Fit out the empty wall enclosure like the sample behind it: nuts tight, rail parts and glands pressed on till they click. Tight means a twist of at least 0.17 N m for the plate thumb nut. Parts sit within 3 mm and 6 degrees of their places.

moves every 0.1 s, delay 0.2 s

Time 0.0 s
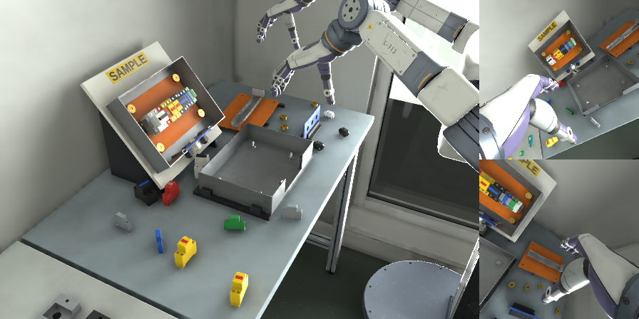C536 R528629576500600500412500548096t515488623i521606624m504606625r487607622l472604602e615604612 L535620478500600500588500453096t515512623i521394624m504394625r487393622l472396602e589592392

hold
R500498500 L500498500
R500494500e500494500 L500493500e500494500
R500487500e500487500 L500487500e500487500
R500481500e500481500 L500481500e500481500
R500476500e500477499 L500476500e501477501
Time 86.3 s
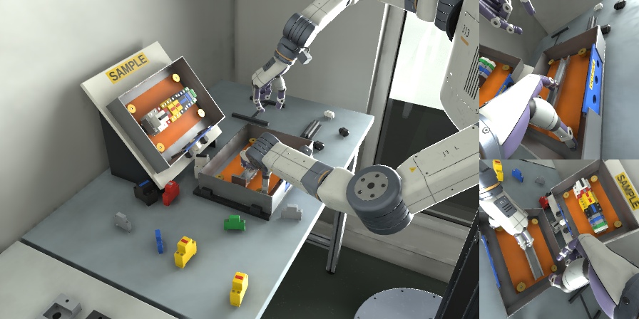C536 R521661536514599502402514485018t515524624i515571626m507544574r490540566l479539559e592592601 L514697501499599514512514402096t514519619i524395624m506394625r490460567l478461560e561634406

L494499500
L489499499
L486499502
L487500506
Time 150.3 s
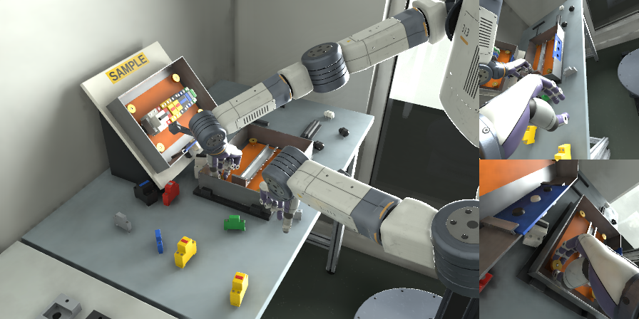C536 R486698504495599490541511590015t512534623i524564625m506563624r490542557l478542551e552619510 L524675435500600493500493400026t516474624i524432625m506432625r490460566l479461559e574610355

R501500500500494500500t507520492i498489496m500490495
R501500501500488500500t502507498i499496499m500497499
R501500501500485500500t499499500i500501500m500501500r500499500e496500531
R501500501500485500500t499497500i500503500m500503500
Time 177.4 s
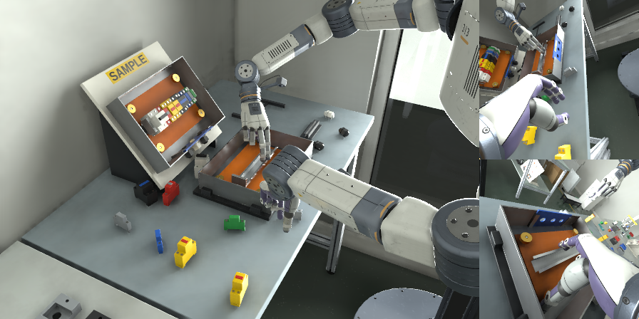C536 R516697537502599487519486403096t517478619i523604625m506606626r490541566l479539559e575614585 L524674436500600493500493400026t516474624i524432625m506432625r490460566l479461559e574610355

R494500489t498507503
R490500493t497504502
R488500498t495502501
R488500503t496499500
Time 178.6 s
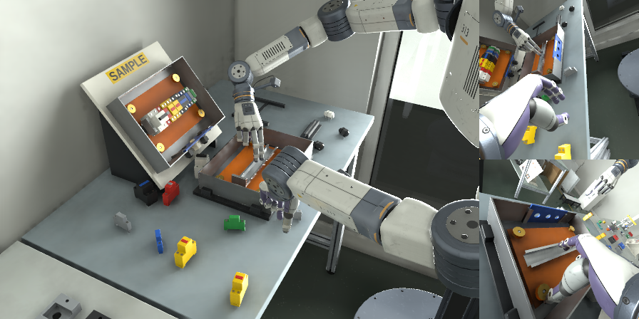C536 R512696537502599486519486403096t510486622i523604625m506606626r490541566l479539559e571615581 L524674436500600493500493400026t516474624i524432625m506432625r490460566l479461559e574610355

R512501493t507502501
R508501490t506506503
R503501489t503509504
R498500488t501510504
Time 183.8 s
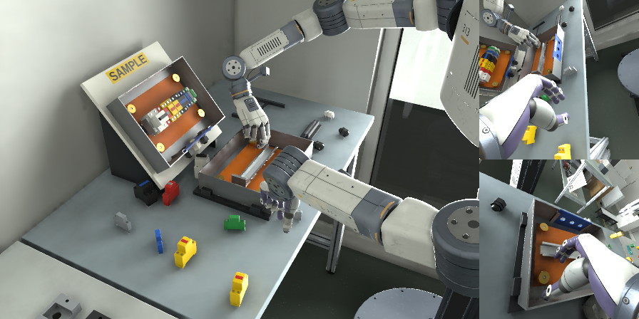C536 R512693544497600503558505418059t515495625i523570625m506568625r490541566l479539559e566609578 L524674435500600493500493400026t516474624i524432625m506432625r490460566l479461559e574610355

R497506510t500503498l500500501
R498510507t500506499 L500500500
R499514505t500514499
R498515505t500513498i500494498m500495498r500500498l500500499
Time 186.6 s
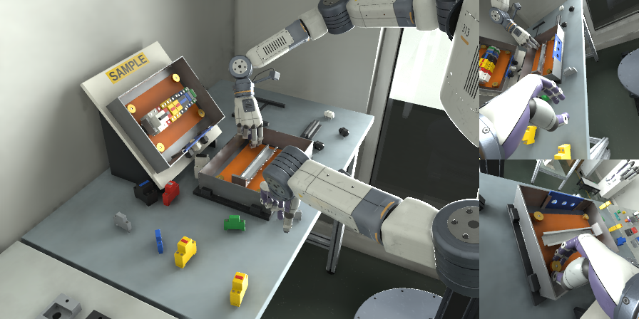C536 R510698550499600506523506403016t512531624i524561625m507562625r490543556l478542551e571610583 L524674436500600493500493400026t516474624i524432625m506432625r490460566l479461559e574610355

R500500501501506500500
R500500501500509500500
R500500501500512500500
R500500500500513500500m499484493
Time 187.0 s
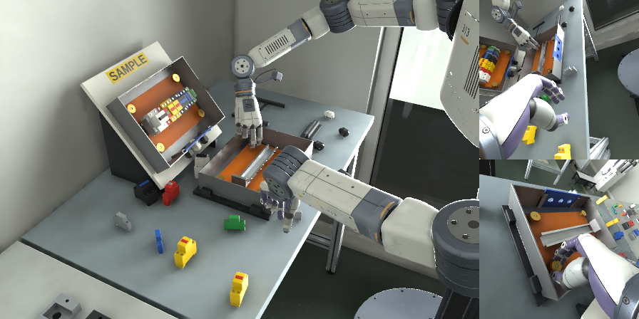C536 R511698550499600507513507401015t515532624i524561625m506562625r490543556l478542551e573610585 L524674435500600493500493400026t516474624i524432625m506432625r490460566l479461559e574610355

R500500500500513501500
R500500500500511501500
R500500500500507500500
R499500500500505500500
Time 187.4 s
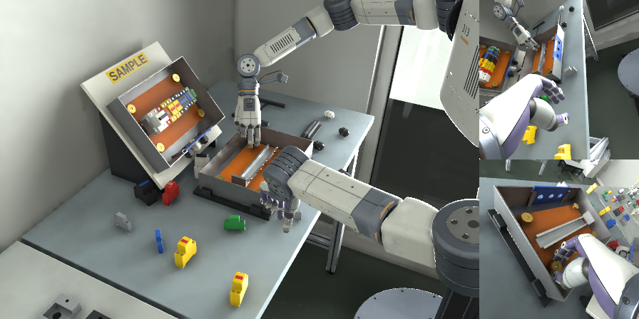C536 R511698550500600507496507400015t514532623i524561625m506562625r490543556l478542551e577609588 L524674436500600493500493400026t516474624i524432625m506432625r490460566l479461559e574610355

R499500500500505500500
R500500500500505500500
R500500500500505500500
Rt510529488i496485495
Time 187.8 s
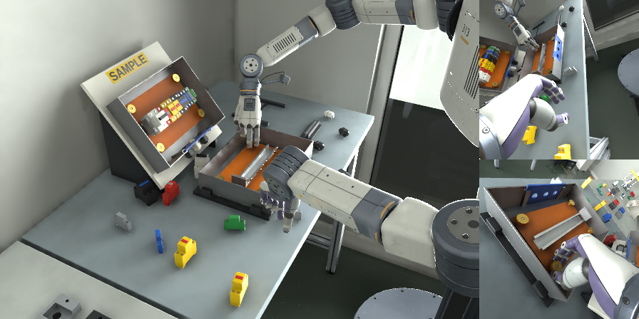C536 R511698550501600506489506401015t514532623i525561625m506562625r490543556l478542551e578609589 L524674436500600493500493400026t516474624i524432625m506432625r490460566l479461559e574610355

hold
hold
hold
Rt510527489i497486494m499485493
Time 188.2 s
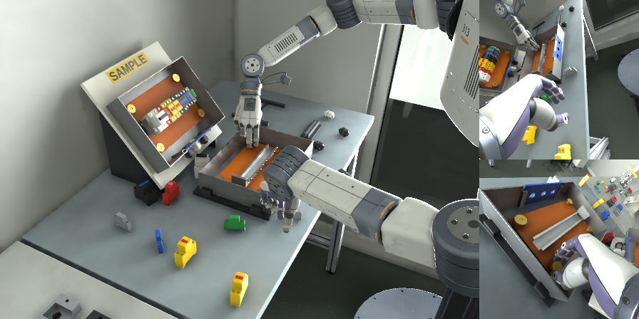C536 R511698550501600506487506401015t514532624i524561625m506562625r490543556l478542551e578609590 L524674435500600493500493400026t516474624i524432625m506432625r490460566l479461559e574610355

hold
Rt510526489i498487494m500486493
Ri498487495
Rt509528488m501486493
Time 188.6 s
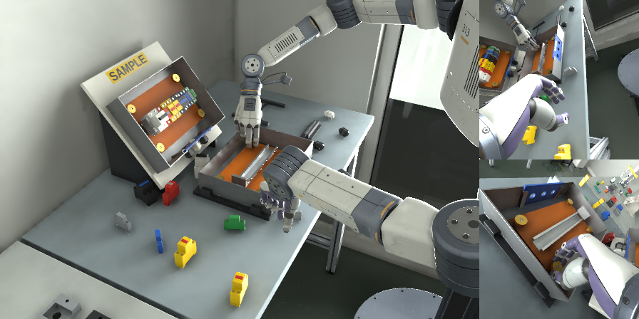C536 R511698550501600506487506401015t516532624i524560624m505562625r490543556l478542551e578609590 L524674436500600493500493400026t516474624i524432625m506432625r490460566l479461559e574610355

R499500500500498500500t504516495i498492498m500492497
R499500500500493500500t500501500i499499500m499499500
R500500499500488500500t499498500i499502500m499502500e491499493
R500500499501484500500t500496500i499504500m499504500
R499500499501481500500
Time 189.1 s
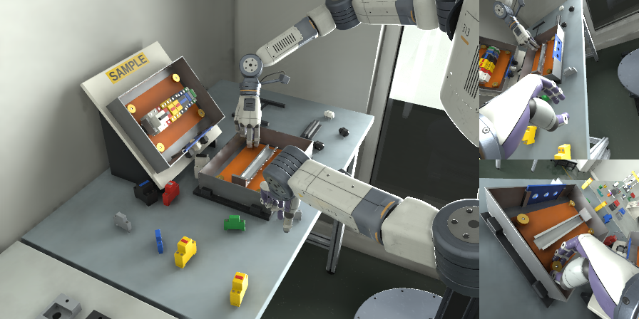C536 R511698550500600506497506400018t516529624i524562625m505563625r490543556l478542551e576609588 L524674436500600493500493400026t516474624i524432625m506432625r490460566l479461559e574610355

R499500499500481500500
R501500500500481500500t500499500
R501500500500481500500r500499502l500499501
R500500500500481500500m501500500
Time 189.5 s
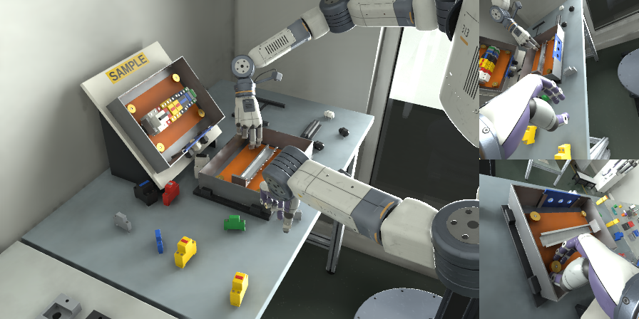C536 R511698550498600507524507403024t516527624i523565625m505566625r490543556l478542551e572610583 L524674436500600493500493400026t516474624i524432625m506432625r490460566l479461559e574610355

R500500500500481500500i500501500l500499501
R500500500500481499500m501501500r500499502l500499503
R500500500501481499500t499500500i500502500r500498506e487499484
R500500500501485500500l501499506
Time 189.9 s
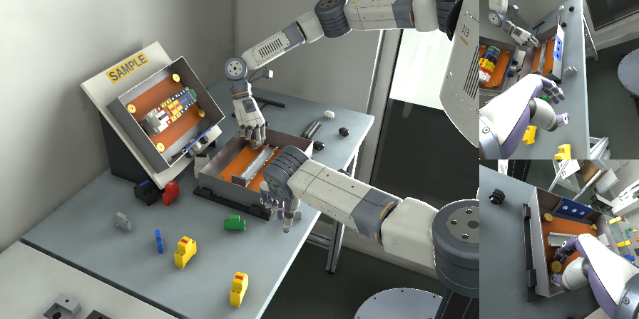C536 R511698550496600505550506414025t516526624i523566625m506566625r490542558l478541552e567612578 L524674436500600493500493400026t516474624i524432625m506432625r490460566l479461559e574610355

R500500500500492500500r500500504l501499504
Rr500500502l501499504
Rr500500502l500500502
hold
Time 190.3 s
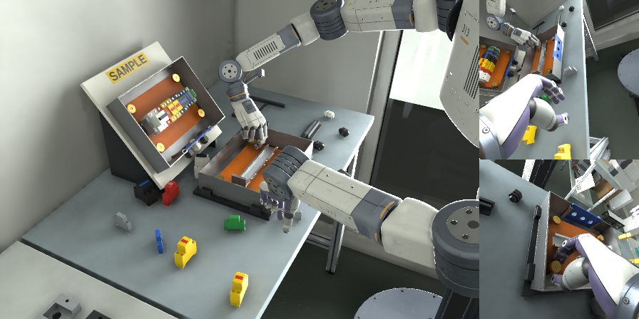C536 R511698549496600505562507422026t515526624i523567625m506567625r491540564l479539558e564611575 L524674435500600493500493400026t516474624i524432625m506432625r490460566l479461559e574610355

hold
Rt500504500i500496500m500496500r500500501
R499500501t500509500
Rt500504500i500496500m500495500
Rt500497500i501500500m500495500
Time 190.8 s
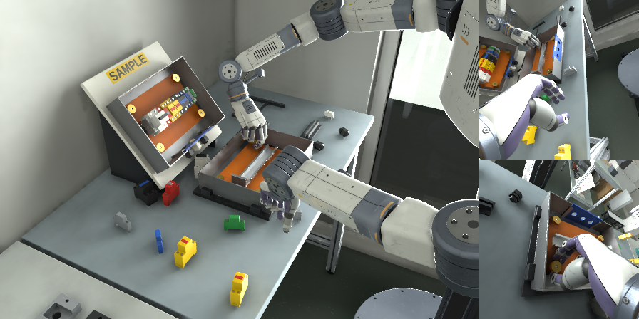C536 R511698550496600505562507422022t515528624i523565625m506565625r491540566l478539559e564611575 L524674436500600493500493400026t516474624i524432625m506432625r490460566l479461559e574610355

Rt501505499i500497499m500498499
R499500501500501500500t502519494i499491497m500494496r500500498l501500498
R499500501500506500500t502525491i498488496m500490495r500500497
R500500500500511500500t502522492i498488496l501500497
R500500500500513500500i497487496r500500497
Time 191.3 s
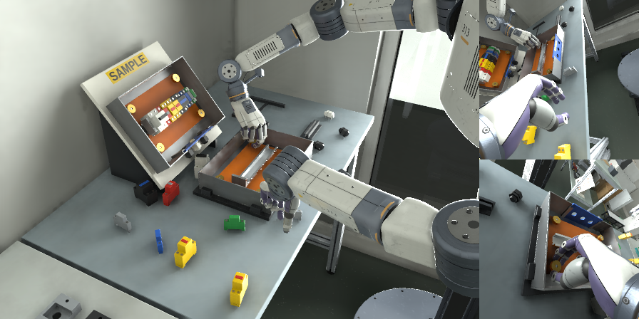C536 R510698550496600505561507421017t515531624i524564625m506562625r491540566l479539559e564612574 L524674435500600493500493400026t516474624i524432625m506432625r490460566l479461559e574610355

R500500500500514500500r500500497l500500498
R500500500500514501500t505521493i498488497l500500498
R500500500500514501500t506524491i498487496m499488495r499500497l500500498
R500500500500514500500t508528489i498486495m499486494l500501498
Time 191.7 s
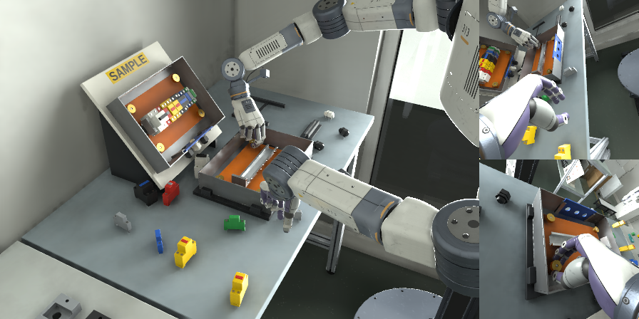C536 R510698550497600506547506412016t513533624i524564625m506562625r491540562l479540556e567612578 L524674436500600493500493400026t516474624i524432625m506432625r490460566l479461559e574610355

R500500500500513500500t509531487i497485494m499485493r500501497l500501498e507496509
R500500500500514500500l500501498
R499500500500513500500t511530487r500501498l500501498
R499500500500510500500t513530487r499501499
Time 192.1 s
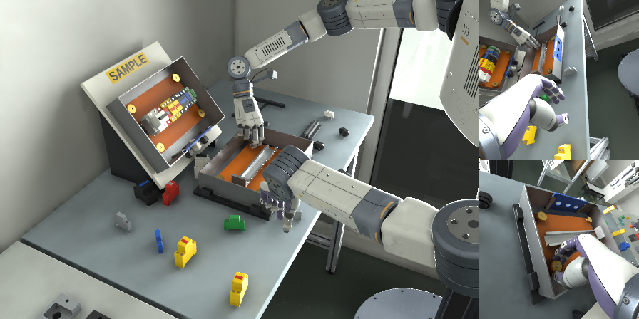C536 R511698550498600507526507404014t510533623i524562625m506562625r490540558l478541553e571610583 L524674436500600493500493400026t516474624i524432625m506432625r490460566l479461559e574610355

R499500500500507501500
R500500500500506501500t514529487i497487495r500502499
R500500500500505500500
R500500500500505500500t515528488i497488496m499486494
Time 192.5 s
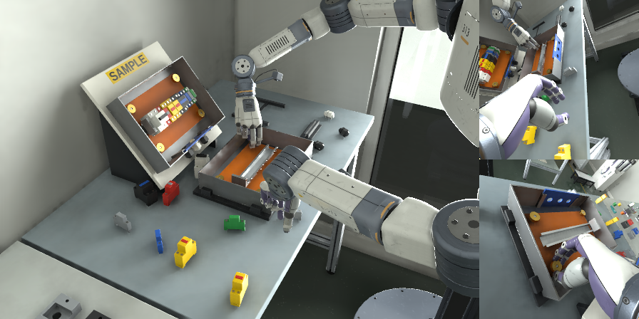C536 R511698550499600507514507401014t509533623i524561624m506562625r490541557l478541551e573610585 L524674436500600493500493400026t516474624i524432625m506432625r490460566l479461559e574610355

R500500500500500500500
hold
Rt516528488i498487495
hold
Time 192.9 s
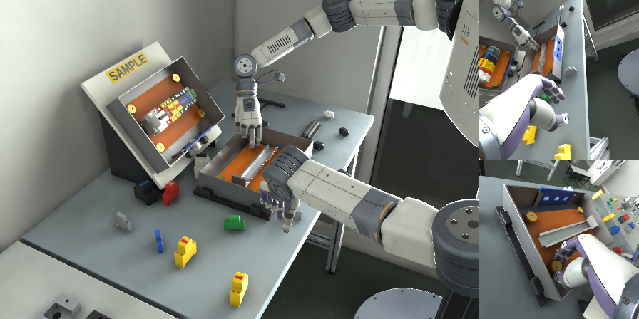C536 R511698550499600507510507401014t509533623i524562625m506563625r490543556l478541551e574610586 L524674436500600493500493400026t516474624i524432625m506432625r490460566l479461559e574610355

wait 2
Rt516527488m500488494
hold
Rm500489495
Ri496485495
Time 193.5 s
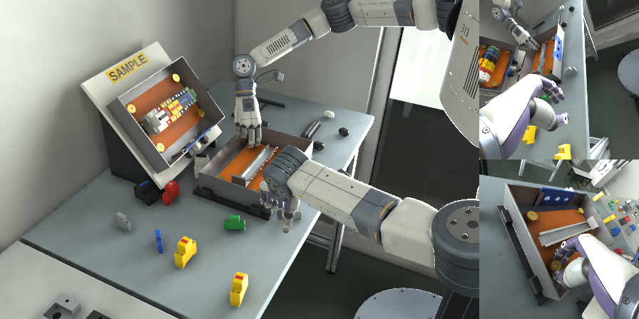C536 R510698550499600507511507401014t512533624i525563625m505560624r490543556l478541551e574610585 L524675436500600493500493400026t516474624i524432625m506432625r490460566l479461559e574610355

R501499500500500500500
hold
hold
Ri496483494m500492497
R501500500500500500500
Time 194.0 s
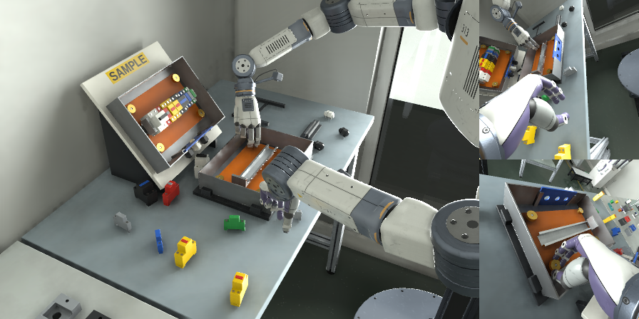C536 R510698550499600506512507401013t514534623i524564625m505559624r490543556l478541551e573610585 L524675436500600493500493400026t516474624i524432625m506432625r490460566l479461559e574610355

hold
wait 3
R500500500500500500500
hold
hold
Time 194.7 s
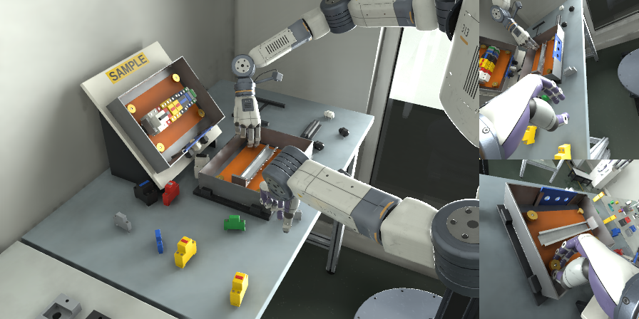C536 R510698550499600506513506401013t514534623i524564625m505558624r490543556l478541551e573610585 L524674436500600493500493400026t516474624i524432625m506432625r490460566l479461559e574610355

Rt514527488i497482493m500495497
R501500500500500500500t510518493i498488496m500497498
R503500499501495500500t502504499i499497499m500499500
R505500499501490500500t500498500i500501500m500501500
R504501499501486500500t500497500i500504500m500503500
R504501500501485500500t501495500i500506500m500506500r500500501l500500501
